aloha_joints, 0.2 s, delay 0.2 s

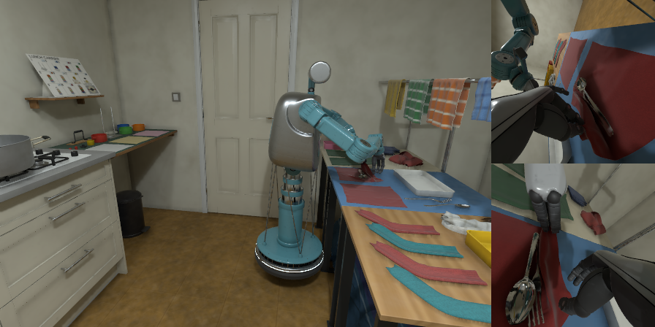R joints 62 32 -73 104 49 -63 20, 478 -52 825, -4 -6 -100, 66 75 -7, 34, tips 15 22 124, 21 71 126, 4 72 125. L joints 72 48 -95 126 30 -41 1, 430 74 848, 50 0 -87, -6 100 -3, 0, tips 14 -39 125, 23 -48 125, 5 -49 125. Torso joints 279. Base. Camera 2 -1649 1322, -18 94 -29, 98 18 0
[1.261, 0.834, -1.653, 2.200, 0.529, -0.724, 0.020, 0.00, 0.014, -0.039, 0.125, 0.023, -0.048, 0.125, 0.005, -0.049, 0.125, 1.087, 0.554, -1.274, 1.819, 0.849, -1.094, 0.353, 0.36, 0.015, 0.022, 0.124, 0.021, 0.071, 0.126, 0.004, 0.072, 0.125, 0.279, 0.000, 0.000, 0.000]

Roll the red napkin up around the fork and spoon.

[1.261, 0.834, -1.653, 2.200, 0.529, -0.724, 0.021, 0.00, 0.017, -0.061, 0.117, 0.019, -0.035, 0.120, 0.005, -0.043, 0.122, 1.124, 0.584, -1.289, 1.742, 1.109, -0.982, -0.055, 0.36, 0.014, 0.022, 0.124, 0.021, 0.071, 0.125, 0.004, 0.072, 0.125, 0.279, 0.000, 0.000, 0.000]
